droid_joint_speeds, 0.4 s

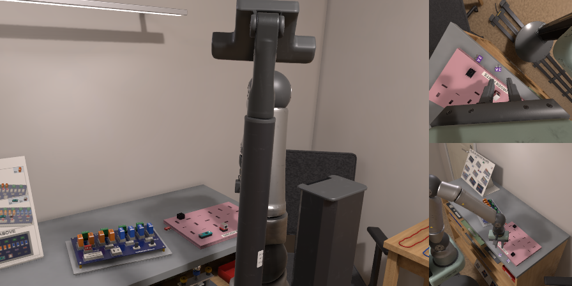R joints 21 3 -18 129 2 49 93, 317 -215 84, 0 1 -100, -73 68 1, 27. Torso joints 439. Base. Camera -530 623 625, 75 -61 -25, -62 -78 4

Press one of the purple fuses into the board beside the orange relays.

[0.03, 0.19, -0.03, 0.09, 0.06, -0.26, 0.11, 0.76, 0.000, 0.000, 0.000, 0.000]
